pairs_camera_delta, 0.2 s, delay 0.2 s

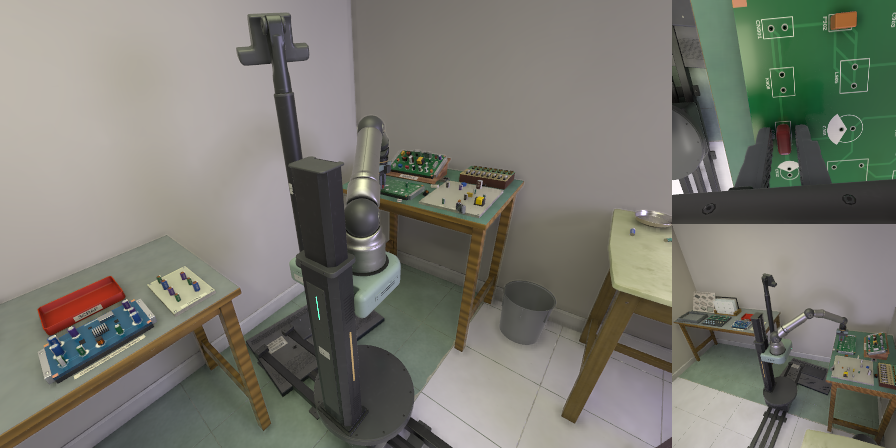R 237 -198 1561, 8 88 47, 66 -40 63, 20. Base. Camera 607, -8 -88 -47

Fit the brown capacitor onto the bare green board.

position x=+0 y=+0 z=+0 rotation rx=-0.1 ry=+0.0 rz=+0.0 grip=+5 | base forward=+0 left=+0 turn_left=+0.0
